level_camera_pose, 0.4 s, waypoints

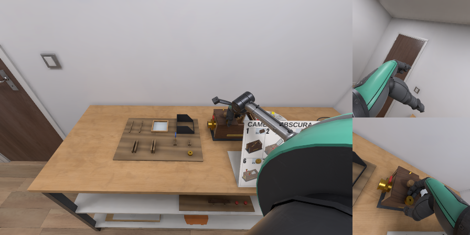R 276 525 568, 2 100 -2, 30 1 96, 32, tips 15 22 124, 24 70 126, 6 69 125, -10 40 61, -22 40 55. L -587 -13 16, 27 15 95, 84 44 -31, 96, tips 15 12 123, 21 -106 124, 4 -106 125, -13 -107 122, -28 -104 102. Base. Head -30 41. Camera 668, 0 66 75, 100 0 0
R569631392502600498530501596032t500500500i500500500m500500500r500500500l500500500 L353497254527515595584544469096t500500500i500500500m500500500r500500500l500500500 B500500500 E500500

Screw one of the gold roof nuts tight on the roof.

R569631393501600499455501589029t500502500r500500503l500499504 L353497254527515595585544469096 E501499
